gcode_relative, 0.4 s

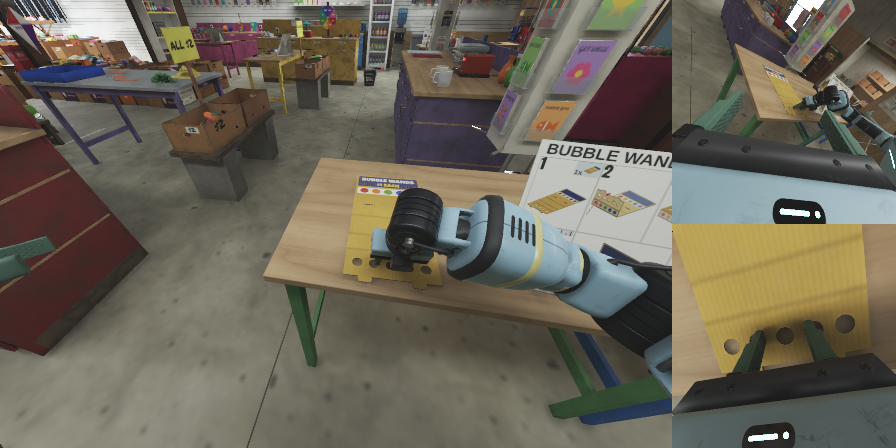R 556 -109 18, 34 -4 -94, -10 -100 0, 54. L 369 367 237, 74 -66 -14, -56 -72 41, 110. Base. Head 3 43. Camera 226 4 438, 73 4 -68, 5 -100 0

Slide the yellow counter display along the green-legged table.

T1 G91 G1 X-56.7 Y35.7 Z0.1 A0.0 B-0.2 C0.9 S44.4
